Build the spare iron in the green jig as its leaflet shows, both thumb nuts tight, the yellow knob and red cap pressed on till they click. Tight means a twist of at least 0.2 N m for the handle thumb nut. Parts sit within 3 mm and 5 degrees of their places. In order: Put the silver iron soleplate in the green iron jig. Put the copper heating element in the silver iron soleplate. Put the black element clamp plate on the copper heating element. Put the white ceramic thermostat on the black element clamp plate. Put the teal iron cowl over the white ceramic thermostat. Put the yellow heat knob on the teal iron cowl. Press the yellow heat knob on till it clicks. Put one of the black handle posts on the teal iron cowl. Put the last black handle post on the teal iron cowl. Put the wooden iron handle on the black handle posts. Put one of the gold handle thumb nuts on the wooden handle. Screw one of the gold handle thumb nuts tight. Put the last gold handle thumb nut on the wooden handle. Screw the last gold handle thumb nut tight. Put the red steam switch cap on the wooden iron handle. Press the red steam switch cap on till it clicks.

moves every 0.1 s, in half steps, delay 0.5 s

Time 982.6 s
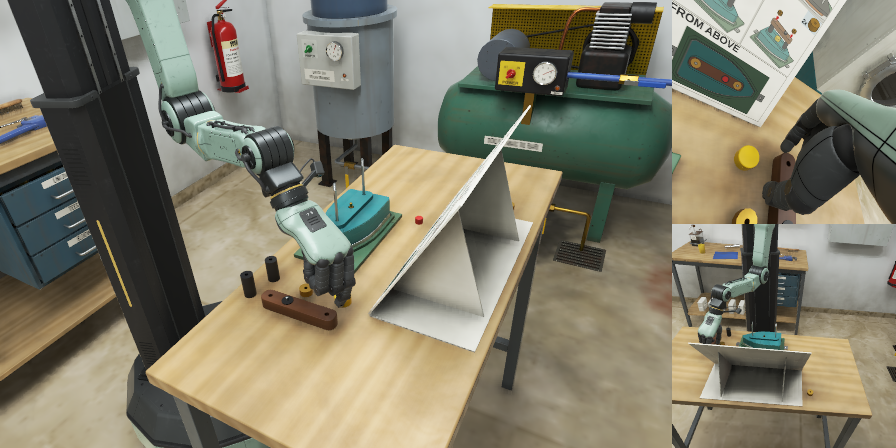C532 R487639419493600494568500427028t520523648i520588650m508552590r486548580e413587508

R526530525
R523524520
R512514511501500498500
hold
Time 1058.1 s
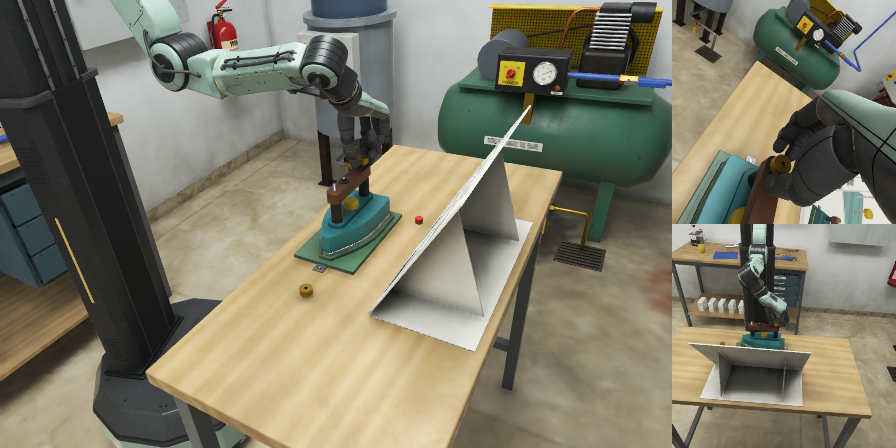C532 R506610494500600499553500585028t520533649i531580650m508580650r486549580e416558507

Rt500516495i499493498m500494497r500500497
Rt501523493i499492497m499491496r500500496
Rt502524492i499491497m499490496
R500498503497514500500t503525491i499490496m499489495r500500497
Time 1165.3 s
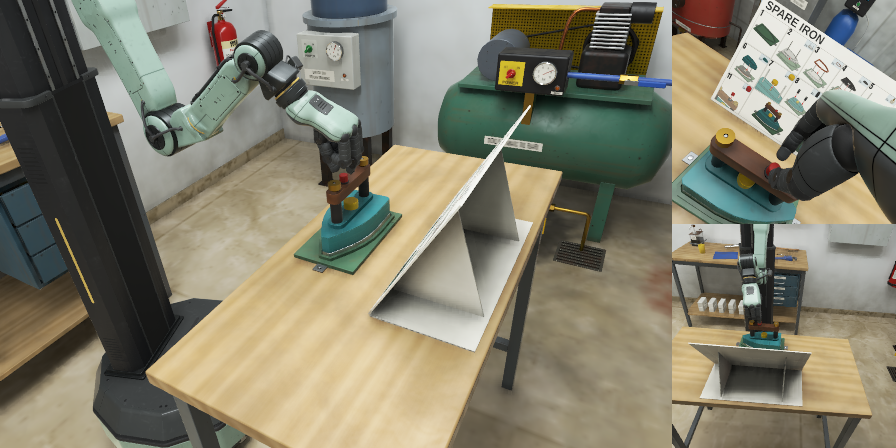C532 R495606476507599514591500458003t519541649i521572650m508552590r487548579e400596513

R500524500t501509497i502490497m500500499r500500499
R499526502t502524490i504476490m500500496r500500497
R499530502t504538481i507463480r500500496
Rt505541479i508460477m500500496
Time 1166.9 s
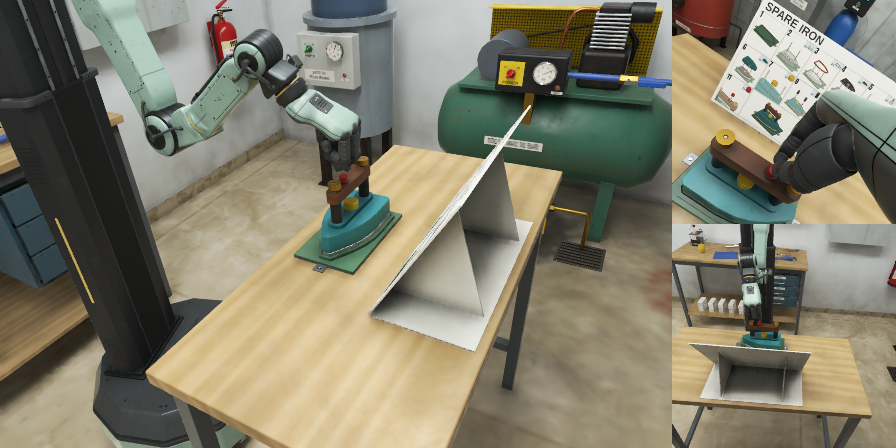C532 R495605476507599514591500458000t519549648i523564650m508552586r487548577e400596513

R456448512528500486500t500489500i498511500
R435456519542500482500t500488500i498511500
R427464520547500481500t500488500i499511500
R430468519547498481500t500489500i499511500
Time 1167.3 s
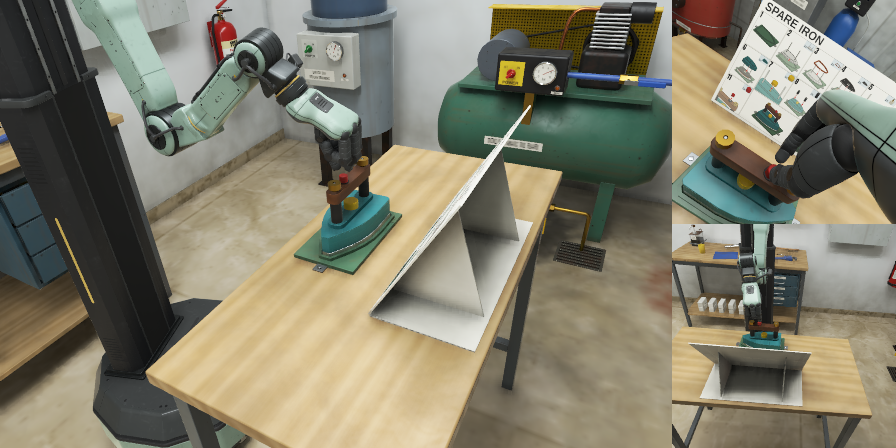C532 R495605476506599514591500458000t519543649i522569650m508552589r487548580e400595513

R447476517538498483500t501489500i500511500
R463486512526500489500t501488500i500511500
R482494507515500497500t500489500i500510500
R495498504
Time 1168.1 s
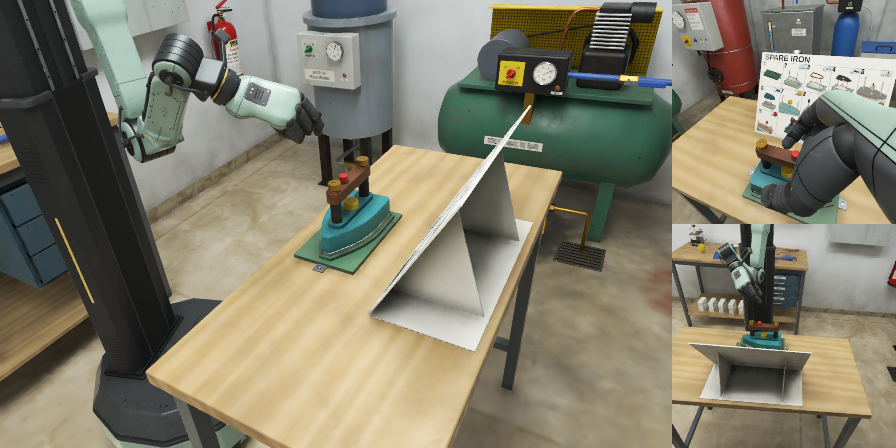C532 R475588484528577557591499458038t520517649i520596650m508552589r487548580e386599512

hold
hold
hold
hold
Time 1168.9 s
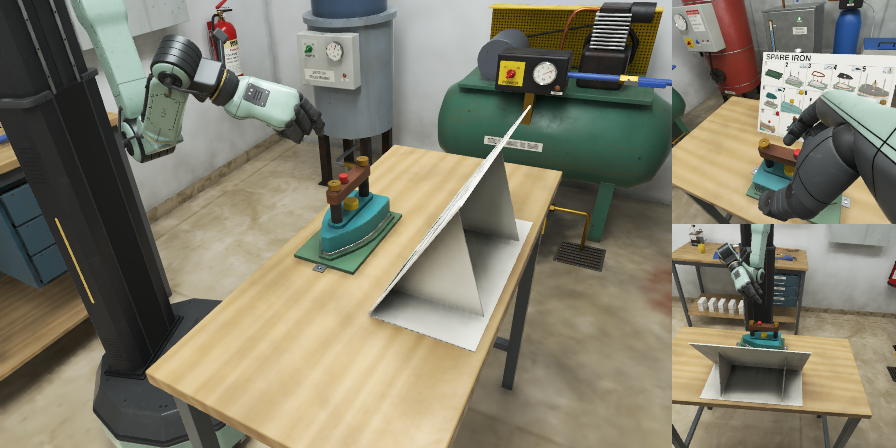C532 R475588484527577558591500458046t519511649i519600650m508552589r487548580e386599512

hold
hold
hold
hold
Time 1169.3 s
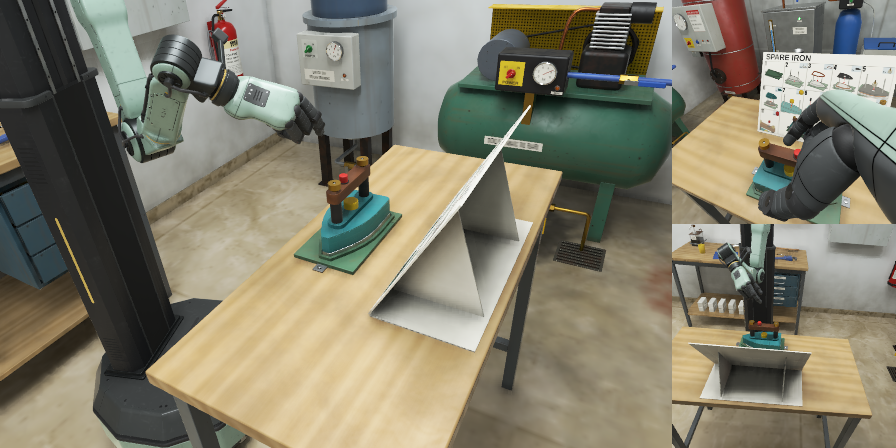C532 R475588484527577558591500458046t519511649i519600650m508552589r487548580e386599512

done
